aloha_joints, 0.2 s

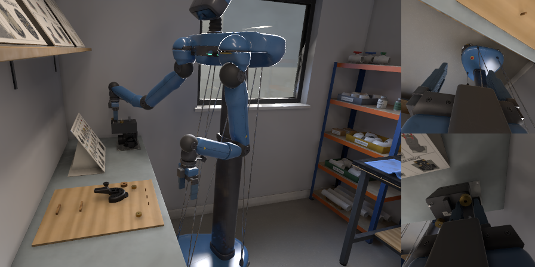R joints 64 44 64 0 -108 -50, 335 -749 1060, 0 0 -100, -25 -97 0, 27. L joints 5 -20 131 0 -111 -5, 299 234 954, 0 0 -100, 0 -100 0, 94. Torso joints 789. Base. Camera 818 1114 1541, -52 -80 -30, -84 54 4
[0.082, -0.353, 2.285, -0.001, -1.930, -0.079, 1.00, 1.124, 0.768, 1.125, 0.000, -1.893, -0.874, 0.29, 0.789, 0.000, 0.000, 0.000]

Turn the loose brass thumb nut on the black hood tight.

[0.074, -0.348, 2.281, -0.003, -1.932, -0.072, 1.00, 1.091, 0.844, 0.973, -0.002, -1.820, -0.843, 0.29, 0.789, 0.000, 0.000, 0.000]
